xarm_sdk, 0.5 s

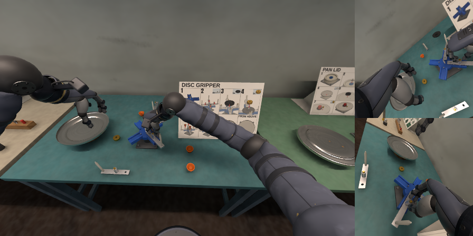R 506 86 128, -1 4 -100, 67 75 2, 12, tips 14 33 124, 24 60 126, 6 59 125, -10 43 56, -22 41 51. L 480 271 251, 0 1 -100, -99 10 0, 63, tips 15 -7 124, 24 -84 125, 6 -87 125, -10 -40 66, -21 -39 60. Base. Head -3 42. Camera 134 -4 546, 74 -4 -67, -5 -100 0
right.set_servo_cartesian([505.8, 86.5, 128.0, 178.7, -2.1, 138.3])
right.set_gripper_position(103)
right.move_thumb(14.4, 33.1, 124.4)
right.move_index(24.2, 60.1, 125.7)
right.move_middle(6.2, 59.3, 125.1)
right.move_ring(-9.9, 42.7, 55.7)
right.move_little(-21.8, 41.5, 51.0)
left.set_servo_cartesian([480.5, 270.9, 251.0, 180.0, 0.3, -96.0])
left.set_gripper_position(561)
left.move_thumb(15.2, -7.0, 124.4)
left.move_index(23.9, -83.7, 125.5)
left.move_middle(5.9, -87.1, 125.3)
left.move_ring(-10.0, -40.1, 66.5)
left.move_little(-21.0, -38.7, 59.7)
base.move(0.0, 0.0, 0.0)
head.move(-2.8, 42.3)

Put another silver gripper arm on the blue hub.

right.set_servo_cartesian([501.2, 18.7, 187.7, 179.0, -1.7, 137.8])
right.set_gripper_position(375)
right.move_thumb(14.5, 16.7, 124.4)
right.move_index(24.2, 76.9, 125.7)
right.move_middle(6.2, 77.4, 125.1)
right.move_ring(-9.8, 40.4, 62.2)
right.move_little(-21.7, 39.0, 55.3)
left.set_servo_cartesian([430.3, 259.4, 191.9, 180.0, 0.1, -115.7])
left.set_gripper_position(245)
left.move_thumb(15.1, -26.9, 124.5)
left.move_index(23.9, -65.9, 125.5)
left.move_middle(5.9, -70.4, 125.4)
left.move_ring(-10.1, -40.4, 66.3)
left.move_little(-20.7, -38.6, 59.8)
